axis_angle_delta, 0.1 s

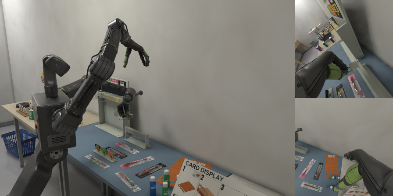R 440 -118 651, 0 0 -100, 100 0 0, 96, tips 15 -12 123, 21 106 124, 4 106 125, -13 107 122, -28 104 102. L 564 333 219, 10 5 -99, 18 -98 -3, 0, tips 15 -41 125, 21 -51 126, 4 -51 125, -13 -47 122, -28 -50 110. Base. Camera -167 -1473 863, 43 86 -26, 89 -45 -1

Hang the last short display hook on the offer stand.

right position: 0.0 0.0 0.0
left position: -2.3 4.3 2.6; rotation: -0.24 0.94 0.22 2.2; thumb: 0.1 -0.8 -0.2; index: 0.0 0.3 -0.1; middle: 0.0 0.0 0.0; ring: 0.0 0.0 0.0; little: 0.0 0.0 0.0
base: 0.0 0.0 0.0
